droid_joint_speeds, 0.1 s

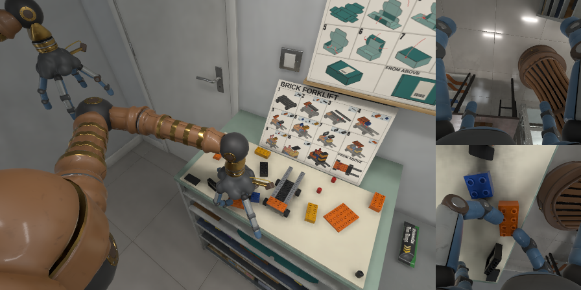R joints -8 86 105 133 104 83 -44, 321 -571 32, 0 0 -100, -13 99 0, 29, tips 0 -24 163, 146 0 158, 0 24 163, -145 0 159. L joints 3 104 -85 63 -80 101 -28, 745 -120 335, 0 0 -100, 0 -100 0, 195, tips 0 110 179, 110 0 179, 0 -110 179, -110 0 179. Torso joints 307. Base. Camera -73 -448 748, 69 -14 -71, -29 -95 -9

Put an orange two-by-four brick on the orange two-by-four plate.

[0.00, 0.00, 0.00, 0.00, 0.00, 0.00, 0.00, 0.95, 0.000, 0.025, 0.000, 0.000, 0.000, 0.000, 0.000, -0.024, 0.000, 0.000, 0.000, 0.000, 0.00, 0.00, 0.00, 0.00, 0.00, 0.00, 0.00, 0.00, 0.000, 0.000, 0.000, 0.000, 0.000, 0.000, 0.000, 0.000, 0.000, 0.000, 0.000, 0.000, 0.000, 0.000, 0.000, 0.00]
